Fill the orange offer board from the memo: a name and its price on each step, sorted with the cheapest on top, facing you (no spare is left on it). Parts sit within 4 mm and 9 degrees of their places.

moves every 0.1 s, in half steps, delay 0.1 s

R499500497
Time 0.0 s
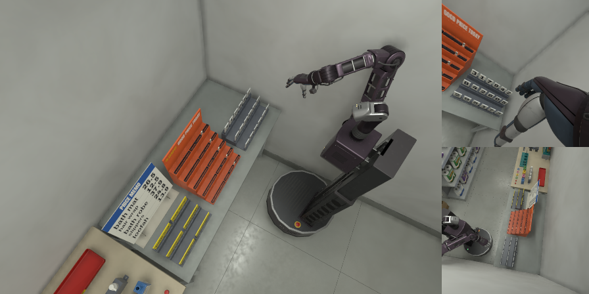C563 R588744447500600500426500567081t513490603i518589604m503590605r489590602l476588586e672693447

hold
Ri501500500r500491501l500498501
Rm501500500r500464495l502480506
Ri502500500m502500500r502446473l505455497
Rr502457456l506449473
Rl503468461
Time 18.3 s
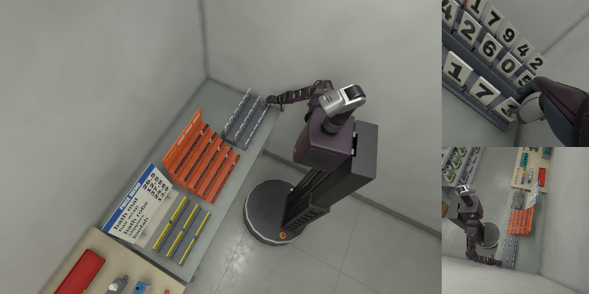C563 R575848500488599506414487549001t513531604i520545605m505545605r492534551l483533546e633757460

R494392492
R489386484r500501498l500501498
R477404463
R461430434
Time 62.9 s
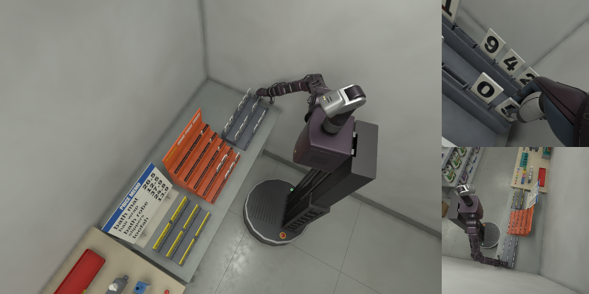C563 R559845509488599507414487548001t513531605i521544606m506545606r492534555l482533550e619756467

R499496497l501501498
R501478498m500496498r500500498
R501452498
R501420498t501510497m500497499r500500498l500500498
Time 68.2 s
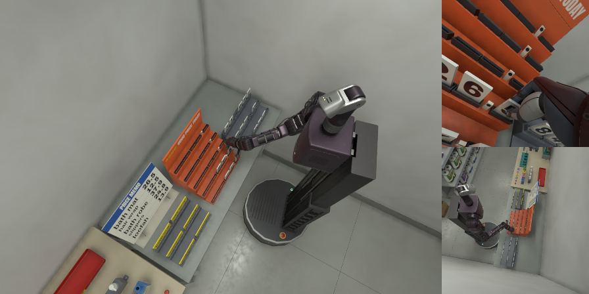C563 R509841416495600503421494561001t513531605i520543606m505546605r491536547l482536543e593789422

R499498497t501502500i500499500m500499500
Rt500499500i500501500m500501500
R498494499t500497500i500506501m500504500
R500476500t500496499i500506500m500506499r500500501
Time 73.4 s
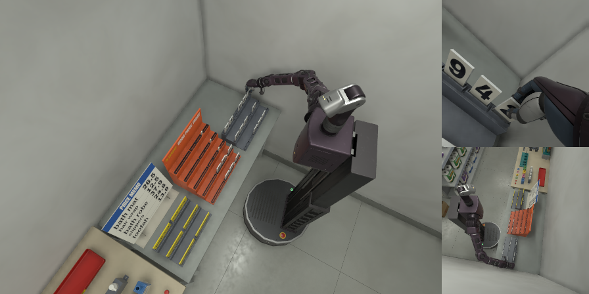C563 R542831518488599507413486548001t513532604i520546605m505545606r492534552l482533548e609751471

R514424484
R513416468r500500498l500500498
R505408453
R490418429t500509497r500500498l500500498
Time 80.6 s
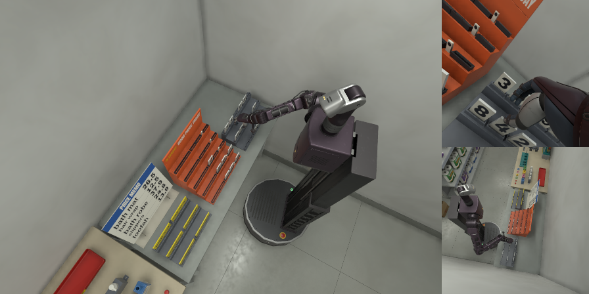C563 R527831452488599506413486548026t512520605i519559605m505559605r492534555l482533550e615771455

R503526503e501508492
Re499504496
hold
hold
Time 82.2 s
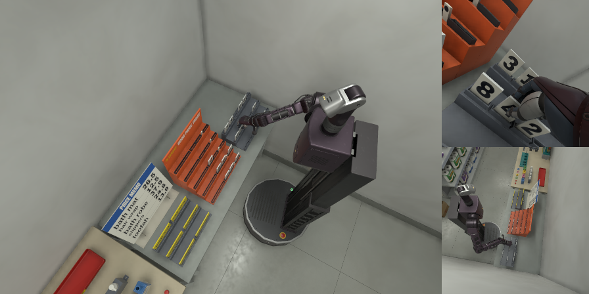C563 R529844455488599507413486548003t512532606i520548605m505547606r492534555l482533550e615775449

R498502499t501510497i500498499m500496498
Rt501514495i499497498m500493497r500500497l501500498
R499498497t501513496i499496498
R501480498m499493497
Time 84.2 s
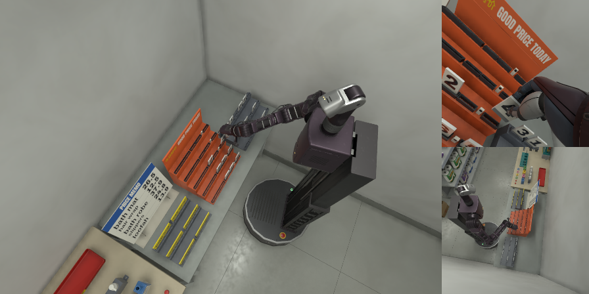C563 R498811417488599507413486548001t513534605i520548605m505547606r492535547l482535543e583782434

R453540438
R473546466
R492542487499500502500
R501526498
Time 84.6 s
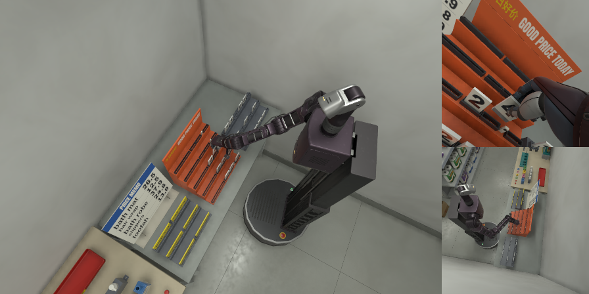C563 R488818405488599507413486548001t513534605i520548605m505547606r492535547l482535543e574784421

R502510501
hold
hold
hold
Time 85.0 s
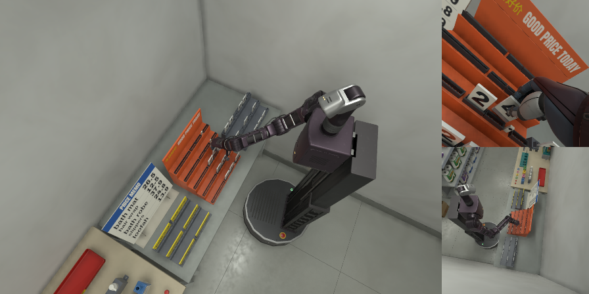C563 R488822405487599507413486548001t513534605i520548605m505547606r492535547l482535543e575785420

R501500498501496496500
R501502498501492490500
R501506498500490487500
R501508498
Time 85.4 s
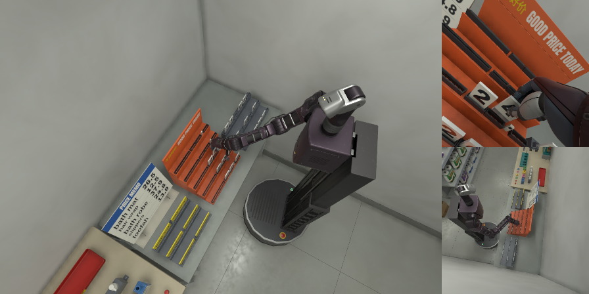C563 R488822405492599507411489545001t513534605i520548605m505547606r492535547l482535543e574784421

R501510498
R501512498
R501512498
R501510498
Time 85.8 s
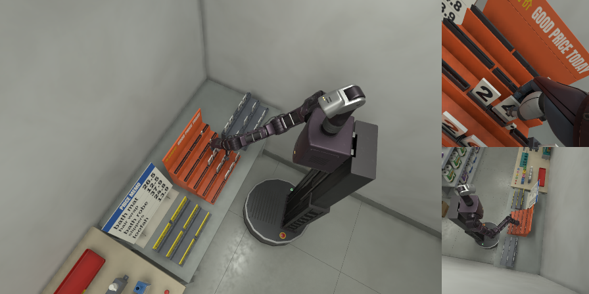C563 R488824405494600507410491543001t513534605i520548605m505547606r492535547l482535543e574784421

R499510497
R499512497
R501512498
R501512498
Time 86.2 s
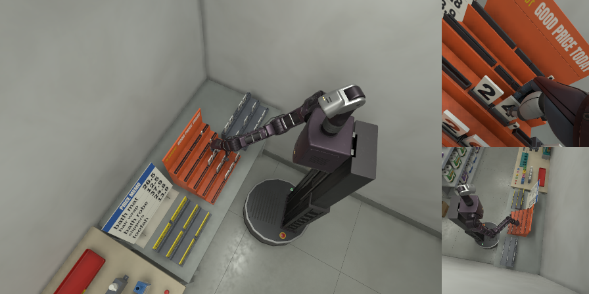C563 R488827405494600507410491543001t513534605i520548605m505547606r492535547l482535543e574784421

R501510498
R501508498
hold
hold
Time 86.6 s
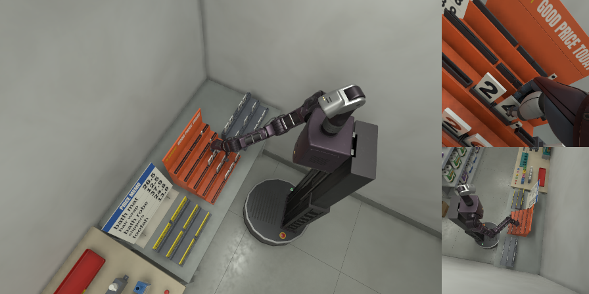C563 R488829405493600507410491543001t513534605i520548605m505547606r492535547l482535543e574784420

Rt500510497i500496499m500495498
R501498498t500504499i500498500m500498499
Rt500499500i500501500m500501500
R499494497t500497500i500503500m500503500
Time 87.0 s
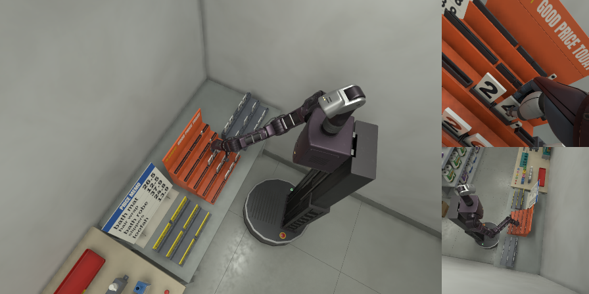C563 R488828405493600506410491543002t513533605i520548605m506547606r492535547l482535543e574784420

R499476497t500496500i500505500m500505500
R504458501t500486499i500513500m500512499r500500502l500500502
R519454519t500488499i500509500m500510499r500499503l500499503
R538462538499502502500t500492499i500505500m500506500r500497504l501498503e532498544
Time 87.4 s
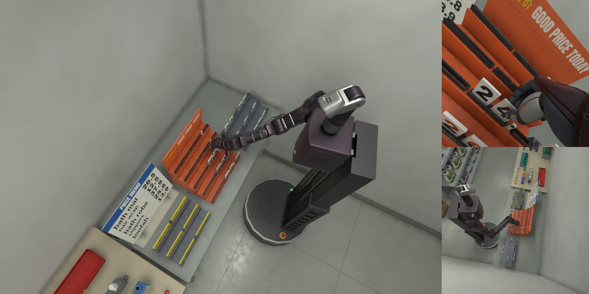C563 R488823405493600506410491543019t513525605i520557605m506556605r492535548l482535544e574784421

R556484559501504503500r500499505l500499504
R570506574501504504500
R576518582r500501503l500500503
R578518583499504504500r500500502
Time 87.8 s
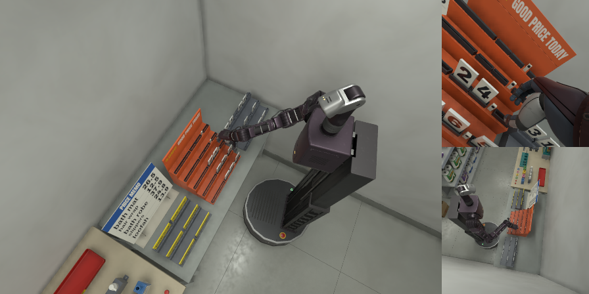C563 R500821418491599507412489545027t513520604i520559605m506559606r492534554l482533548e585784431

R578518583501504504500e589478563
R575522578501504504500e584472557
R566536568501504503500e571474540
R553552556
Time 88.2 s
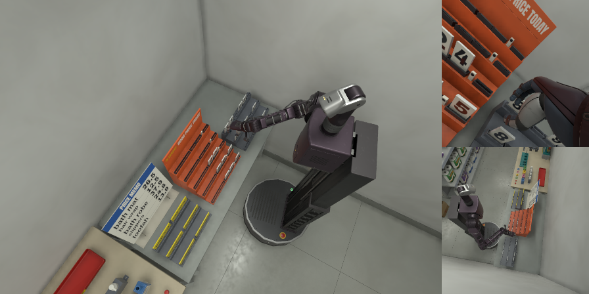C563 R518826437488599507413487548027t513520604i520559605m506559606r492534555l482533550e607779446

R529554533
R509546509
R501528498
R499510497
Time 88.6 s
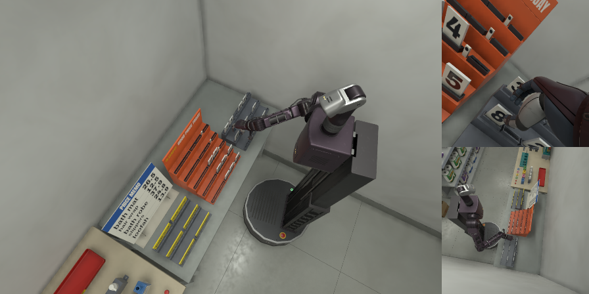C563 R522836441488599507413486548027t513520604i520559605m506559606r492534555l482533550e610779445

R499500497499500502500
hold
hold
hold
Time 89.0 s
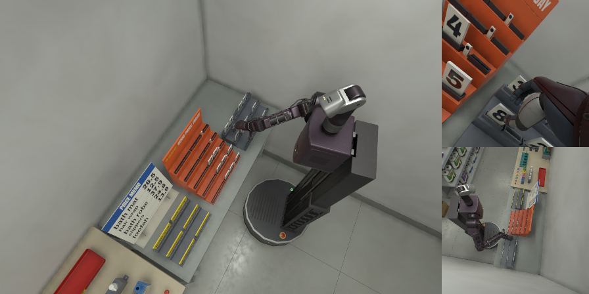C563 R522836441488599507414486548027t513520604i520559605m506559606r492534555l482533550e611779445

R498516499t500504500i500495500m500494500
R497532501501500498500
R498540499t500504500i500494500m500494499
R498538499t500504500i500494500m500494499
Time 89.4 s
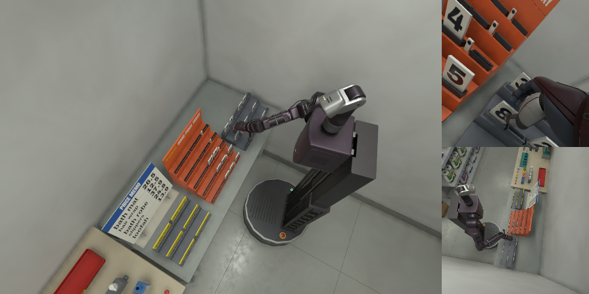C563 R521840442488599507413486548019t513523604i520555605m506554606r492534555l482533550e610780444

R499526497i500494500m500494500
Rt500504500i500494500
Rt500504500i500494500m500495500
Rt500504500i500494500m500494500
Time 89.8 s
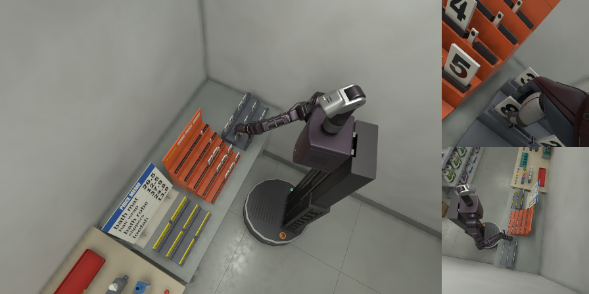C563 R521844442488599507413486548007t513528604i520547606m506547605r492534555l482533550e609781441

Rt500504500i500495499
hold
Rt500505499i499497499m499498499
R499502497t501509496i498496498m499497497r500500498l500500498
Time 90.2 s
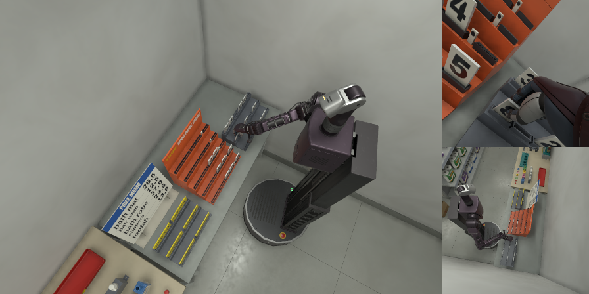C563 R521844442488599507413486548002t513529605i521543606m506544606r492534555l482533550e609781442

Rt501510496l501500498
R499498497t501510497i499494499m500495498r500500497
R501478498l501500498
R500456500r500500498
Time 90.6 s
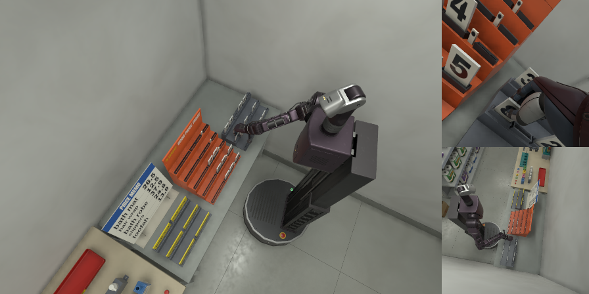C563 R521844441488599507413487548001t513530604i520543606m505544605r492534553l483533548e609781441

R498428499r500500498l500500498e508478534
R494408494e500476538
R472410476m499495497r499500498l500500498
R449424458
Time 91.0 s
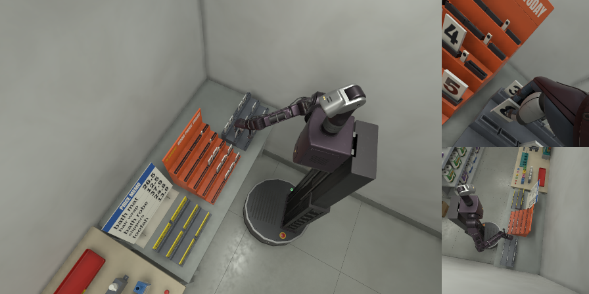C563 R520828441488599507414486548001t513530604i521543606m506543606r492534550l483533546e610778447

R427446440r500501498l500501498
R417464432
R418480431
R424490437
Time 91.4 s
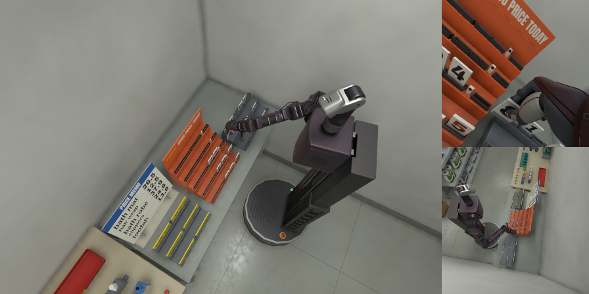C563 R506818429489599507413487548001t513529604i521543606m505543605r492534548l482534544e597781442

R453510459r499501499l500501499
R482526484
R499522496e501500498
Re501498504
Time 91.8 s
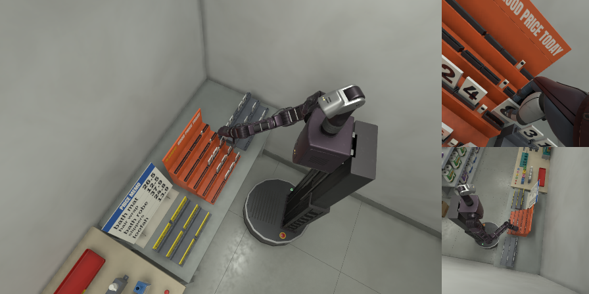C563 R497821422489599507413487548001t513529604i521543606m505543605r491535547l482535543e586784433

hold
R499500497
hold
R498500499496502499500
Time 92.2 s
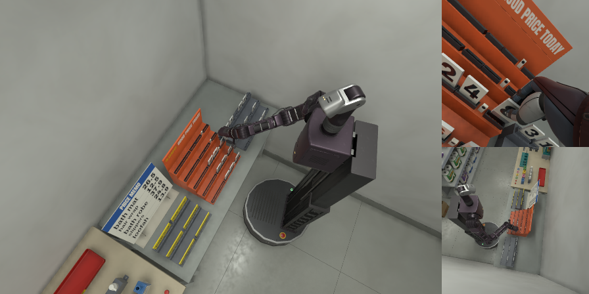C563 R497822422488599507413487548001t513529604i521543606m505543605r491535547l482535543e586783434

R495502503492506493500
R492504504491506491500
R496508501
R498510499
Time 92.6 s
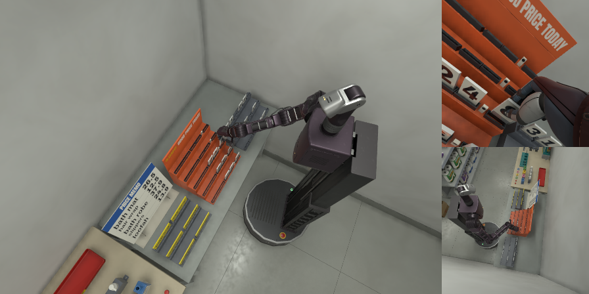C563 R496822423493600502414493551001t513529604i521543606m505543605r491535547l482535543e584783433

R501510498
R501510498
R501512498
R501512498
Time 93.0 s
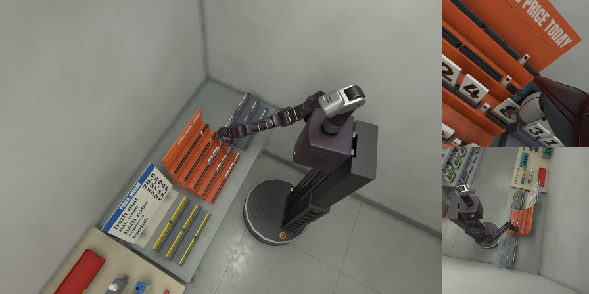C563 R496825423493600502414493551001t513529604i521543606m505543605r491535547l482535543e584783433

R501512496
R501512496
R501512498
R501512498
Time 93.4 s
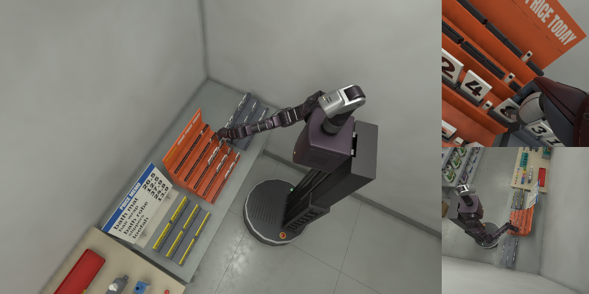C563 R496828423493600502414493551001t513529604i521543606m505543605r491535547l482535543e584784432

hold
hold
Rt501509497m500496498r500501499
Rt500504499i499498499m500498499r500501500
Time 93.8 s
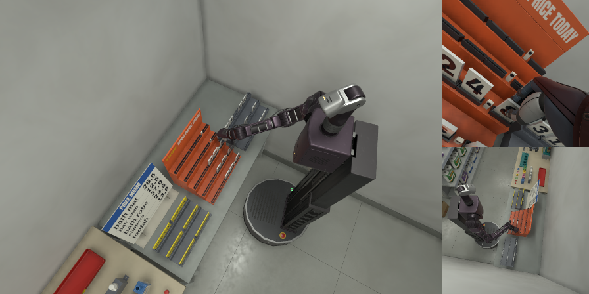C563 R496828423493600502414493551001t513529604i521543606m505543605r491536547l482535543e584784432

R499498497t500499500i500501500m500501500r500499500
R499494497t500497500i500503500m500503500r500499500
R499478497t500495500i500505500m500505500
R500458500t500488500i500513500m500515500r500500502l500499502
R507434504t500492500i500513500m500513500r500499505l500498505
